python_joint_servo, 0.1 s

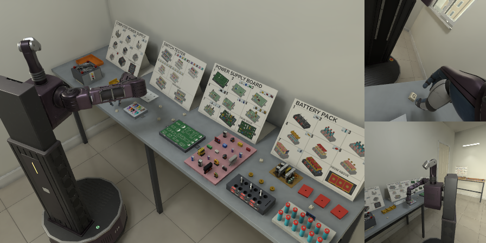R joints 91 52 -110 106 124 -56 -76, 396 -114 52, -1 2 -100, -39 92 2, 15, tips 12 20 105, 12 59 105, 5 36 62, -8 33 56, -18 32 50. Torso joints 590. Base. Camera -810 -1262 1210, 67 39 -64, 46 -89 -6
arm.servo_j([1.580, 0.900, -1.911, 1.854, 2.160, -0.976, -1.318])
arm.gripper.move(0.015)
arm.move_thumb(0.012, 0.020, 0.105)
arm.move_index(0.012, 0.059, 0.105)
arm.move_middle(0.005, 0.036, 0.062)
arm.move_ring(-0.008, 0.033, 0.056)
arm.move_little(-0.018, 0.032, 0.050)
torso.move(0.590)
base.move(0.000, 0.000, 0.000)

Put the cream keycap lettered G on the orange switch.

arm.servo_j([1.546, 0.884, -1.908, 1.832, 2.159, -0.977, -1.359])
arm.gripper.move(0.016)
arm.move_index(0.012, 0.059, 0.106)
arm.move_middle(0.005, 0.036, 0.061)
